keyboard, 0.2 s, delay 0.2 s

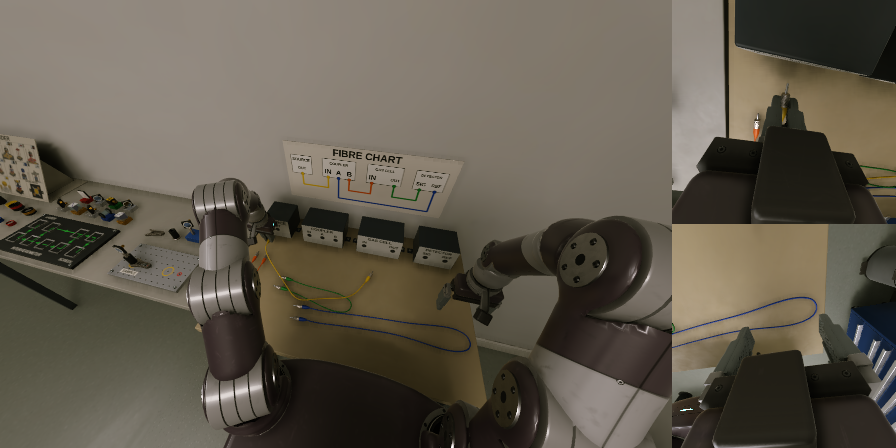R 337 592 268, 0 100 0, 97 0 -24, 94. L -264 669 590, 5 98 21, 97 0 -23, 11. Base. Camera 1605, 0 71 71, 100 0 0

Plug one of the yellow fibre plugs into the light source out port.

L> w1 x11
